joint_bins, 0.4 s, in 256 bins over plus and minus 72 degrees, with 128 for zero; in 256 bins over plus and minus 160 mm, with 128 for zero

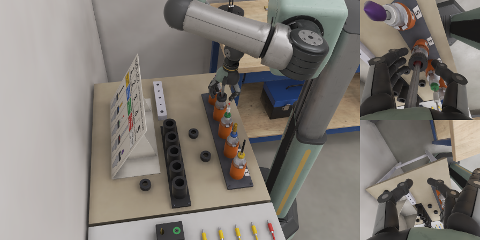R joints 126 69 -129 123 -79 8 -39, 416 -370 1134, 0 1 -100, -100 1 0, 30, tips 0 -24 145, 23 103 129, 0 23 147, -23 99 133. L joints 100 -10 -120 129 -61 -15 -152, 251 -26 1005, 7 -3 -100, -96 27 -8, 54, tips 0 34 145, 23 -33 146, 0 -38 147, -23 -36 146. Torso joints 906. Base. Camera 289 984 1951, 9 -66 -74, -99 -15 1

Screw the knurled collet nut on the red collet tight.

128 128 128 128 128 128 128 60 128 128 128 128 128 128 128 128 128 128 128 128 126 126 134 124 117 135 188 104 128 128 128 128 128 128 128 130 128 128 128 128 128 128 128 128
